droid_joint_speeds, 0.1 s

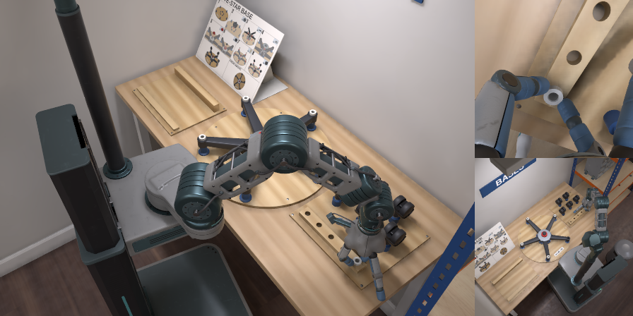R joints 76 -47 39 96 0 45 -22, 470 -367 33, 1 0 -100, 99 -12 1, 21, tips 0 -20 158, 124 0 138, 0 20 158, -124 0 138. Torso joints 585. Base. Camera -83 -820 1130, 27 63 -73, 91 -41 -1

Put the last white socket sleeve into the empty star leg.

[0.00, 0.00, -0.02, 0.00, 0.00, 0.02, 0.00, 0.96, 0.000, 0.009, -0.003, -0.026, 0.000, 0.021, 0.000, -0.018, -0.005, 0.015, 0.000, 0.010, 0.000, 0.000, 0.000, 0.00]
